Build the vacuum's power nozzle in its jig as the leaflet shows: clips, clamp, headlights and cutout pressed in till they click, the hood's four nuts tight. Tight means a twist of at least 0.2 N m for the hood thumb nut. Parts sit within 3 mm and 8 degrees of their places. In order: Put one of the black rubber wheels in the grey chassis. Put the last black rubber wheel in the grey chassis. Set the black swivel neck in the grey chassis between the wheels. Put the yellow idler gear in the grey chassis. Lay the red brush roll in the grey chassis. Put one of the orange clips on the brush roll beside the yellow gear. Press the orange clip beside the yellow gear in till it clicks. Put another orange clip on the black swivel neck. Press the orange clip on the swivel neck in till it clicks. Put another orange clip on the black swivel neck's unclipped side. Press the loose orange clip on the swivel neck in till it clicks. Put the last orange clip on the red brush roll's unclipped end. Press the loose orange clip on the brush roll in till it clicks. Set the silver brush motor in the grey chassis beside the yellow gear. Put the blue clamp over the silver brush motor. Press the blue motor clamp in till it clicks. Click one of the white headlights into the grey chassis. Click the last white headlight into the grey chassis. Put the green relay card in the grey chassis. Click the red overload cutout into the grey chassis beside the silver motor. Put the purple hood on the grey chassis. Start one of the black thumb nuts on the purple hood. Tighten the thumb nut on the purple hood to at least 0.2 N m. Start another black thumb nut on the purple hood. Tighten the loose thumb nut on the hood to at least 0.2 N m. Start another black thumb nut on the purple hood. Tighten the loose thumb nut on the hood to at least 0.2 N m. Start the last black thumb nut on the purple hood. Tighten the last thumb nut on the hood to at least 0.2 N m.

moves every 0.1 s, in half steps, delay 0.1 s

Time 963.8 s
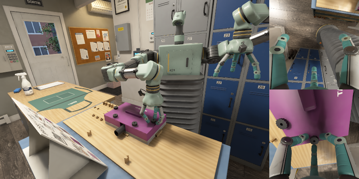C521 R518591378500600501597500522036t500474646i522513647m478513647e465539423 L614543390500600500400500504142t500582647i571459647m429459647e683492399

R499496503499360498500
R501496502499360498500
R501496502501360497500
R501498502502360499500
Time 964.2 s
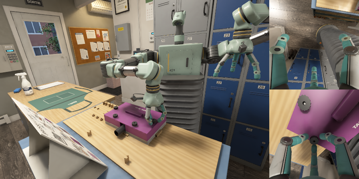C521 R518591378500600501550500586036t500474646i522513647m478513647e464532423 L614543390500600500400500504142t500582647i571459647m429459647e683492399

R499498503500360500500
R499498503499360498500
R499498503499360498500
R499496503501360497500
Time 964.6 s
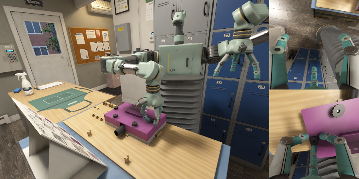C521 R518591378499600501472499596036t500474646i522513647m478513647e464527423 L614543390500600500400500504142t500582647i571459647m429459647e683492399

R501496502502360499500e504480498
R501498502502360499500
R501498502500360500500
R499498503499360498500
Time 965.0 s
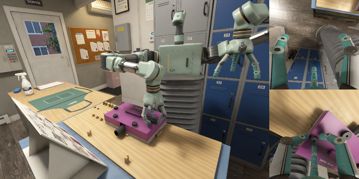C521 R518591378499600501411499545036t500474646i522513647m478513647e465522423 L614543390500600500400500504142t500582647i571459647m429459647e683493399

R499496503501360497500
R499498503501360497500
R498496501502360499500
R499498503500360500500
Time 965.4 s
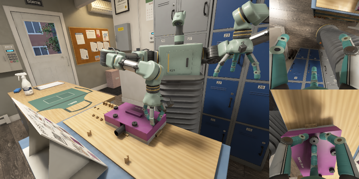C521 R518591378500600501406500466036t500474646i522513647m478513647e466518423 L614543391500600500400500504142t500582647i571459647m429459647e683493399

R499496503500360500500
R499498503501360497500
R499498503501360497500
R499498503501360497500
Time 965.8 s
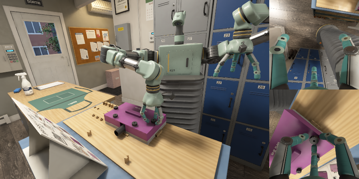C521 R517591378499600501460501408036t500474646i522513647m478513647e467514423 L614543390500600500400500504142t500582647i571459647m429459647e683493399

R501498502500384500500
R501496502500428500500
hold
hold
